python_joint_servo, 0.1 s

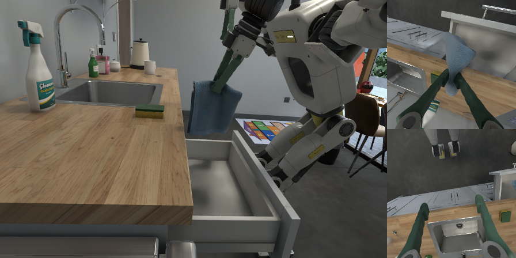R joints 163 3 -91 98 -83 42 -172, 432 6 1194, 0 0 -100, 0 100 0, 124. L joints 149 78 -104 114 -76 9 131, 542 467 1044, 35 -22 -91, 0 97 -24, 9. Torso joints 404. Camera 677 1176 1164, -10 -93 -34, -99 8 8
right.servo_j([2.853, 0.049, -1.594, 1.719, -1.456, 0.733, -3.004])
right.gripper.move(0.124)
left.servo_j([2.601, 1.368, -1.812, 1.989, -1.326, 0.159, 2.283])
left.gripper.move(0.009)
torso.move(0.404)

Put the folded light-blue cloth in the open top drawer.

right.servo_j([2.854, 0.049, -1.594, 1.720, -1.456, 0.732, -3.003])
left.servo_j([2.490, 1.394, -1.837, 2.030, -1.215, 0.088, 2.276])
left.gripper.move(0.005)
